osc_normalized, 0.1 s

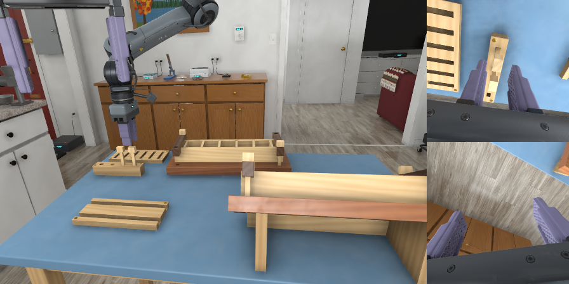R 317 46 1227, 0 0 -100, 0 100 0, 94. L -161 162 966, 0 0 -100, 81 -59 0, 32. Base. Camera 680 42 1263, -83 41 -37, 46 89 -5

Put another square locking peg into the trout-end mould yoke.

[0.000, 0.000, 0.000, 0.000, 0.000, 0.000, -1.00, 0.002, 0.001, -0.022, 0.000, 0.000, 0.000, 0.32, 0.000, 0.000, 0.000]
